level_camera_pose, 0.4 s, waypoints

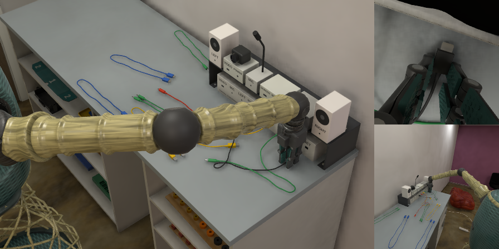R 275 1333 1242, 1 100 1, 63 0 -77, 19. Base. Camera 2202, -3 68 73, 100 4 0
R569833561501600501563500423019 B500500500

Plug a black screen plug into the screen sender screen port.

R569831560501600501563500423009
